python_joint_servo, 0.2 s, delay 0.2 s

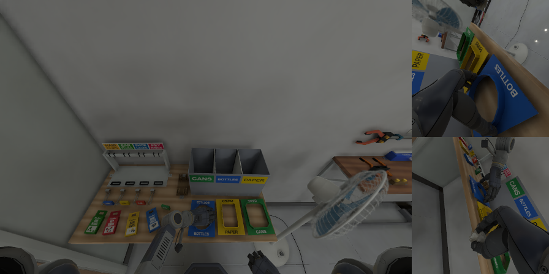R joints 18 -41 22 86 87 -63 -148, 189 -210 842, 44 0 -90, 55 79 27, 14, tips 16 27 125, 21 55 126, 4 57 126, -13 51 123, -28 51 109. L joints 17 -8 -29 76 42 -46 -113, 374 21 825, 44 -1 -90, 3 100 0, 96, tips 15 13 122, 21 -110 122, 4 -109 125, -13 -103 121, -28 -102 104. Torso joints 781. Base. Head 0 42. Camera 114 0 1649, 74 0 -67, 0 -100 0
right.servo_j([0.313, -0.719, 0.381, 1.499, 1.515, -1.105, -2.590])
right.gripper.move(0.014)
right.move_thumb(0.016, 0.027, 0.125)
right.move_index(0.021, 0.055, 0.126)
right.move_middle(0.004, 0.057, 0.126)
right.move_ring(-0.013, 0.051, 0.123)
right.move_little(-0.028, 0.051, 0.109)
left.servo_j([0.294, -0.142, -0.506, 1.327, 0.730, -0.803, -1.976])
left.gripper.move(0.096)
left.move_thumb(0.015, 0.013, 0.122)
left.move_index(0.021, -0.110, 0.122)
left.move_middle(0.004, -0.109, 0.125)
left.move_ring(-0.013, -0.103, 0.121)
left.move_little(-0.028, -0.102, 0.104)
torso.move(0.781)
base.move(0.000, 0.000, 0.000)
head.move(0.000, 0.734)

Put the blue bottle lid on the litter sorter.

right.servo_j([0.313, -0.720, 0.382, 1.500, 1.516, -1.106, -2.589])
right.gripper.move(0.000)
right.move_thumb(0.015, 0.032, 0.124)
right.move_index(0.021, 0.053, 0.125)
right.move_middle(0.004, 0.056, 0.126)
right.move_ring(-0.013, 0.049, 0.122)
left.servo_j([0.314, -0.191, -0.517, 1.471, 0.646, -0.885, -1.891])
left.gripper.move(0.093)
left.move_thumb(0.015, -0.004, 0.125)
left.move_index(0.021, -0.098, 0.126)
left.move_middle(0.004, -0.097, 0.127)
left.move_little(-0.028, -0.103, 0.104)
head.move(-0.002, 0.732)
